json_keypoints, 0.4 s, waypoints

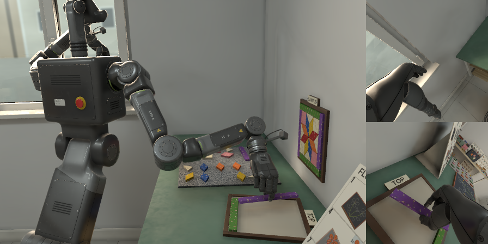R -25 -718 66, 1 0 -100, -87 -49 -1, 12, tips 15 27 124, 15 63 126, 7 44 71, -10 41 63, -22 39 57. L 386 199 478, 0 0 -100, -100 0 0, 96, tips 15 12 123, 21 -106 124, 4 -106 125, -13 -107 122, -28 -104 102. Base. Camera -929 -822 527, 89 39 -23, 39 -92 -4
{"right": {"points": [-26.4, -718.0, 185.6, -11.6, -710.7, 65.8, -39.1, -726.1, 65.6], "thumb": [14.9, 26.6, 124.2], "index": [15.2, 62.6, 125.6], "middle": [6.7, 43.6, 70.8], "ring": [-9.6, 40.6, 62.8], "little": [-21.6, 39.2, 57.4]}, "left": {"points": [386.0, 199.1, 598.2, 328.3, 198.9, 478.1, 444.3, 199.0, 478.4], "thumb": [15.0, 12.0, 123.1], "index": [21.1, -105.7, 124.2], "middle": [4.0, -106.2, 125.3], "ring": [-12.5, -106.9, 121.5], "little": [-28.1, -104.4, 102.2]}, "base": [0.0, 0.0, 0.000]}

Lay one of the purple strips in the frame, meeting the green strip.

{"right": {"points": [-124.8, -741.4, 170.4, -114.2, -739.7, 50.5, -133.7, -744.3, 50.4], "thumb": [15.1, 29.2, 124.4], "index": [15.2, 60.0, 125.0], "middle": [6.6, 43.3, 71.2], "ring": [-9.7, 40.1, 62.7], "little": [-21.4, 39.1, 57.7]}, "left": {"points": [385.6, 198.9, 598.6, 327.9, 198.7, 478.4, 443.9, 198.8, 478.8]}, "base": [0.1, 0.1, 0.001]}
